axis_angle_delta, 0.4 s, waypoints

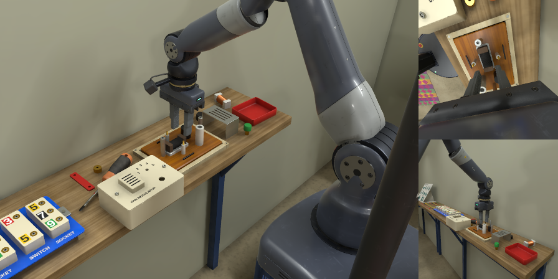R 533 76 75, 1 1 -100, 99 14 1, 35. Base. Camera -242 671 720, 61 -55 -57, -64 -76 4

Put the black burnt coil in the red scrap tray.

position: 0.0 0.1 -2.9; rotation: -0.07 0.08 -0.99 0.5
base: 0.0 0.0 0.0
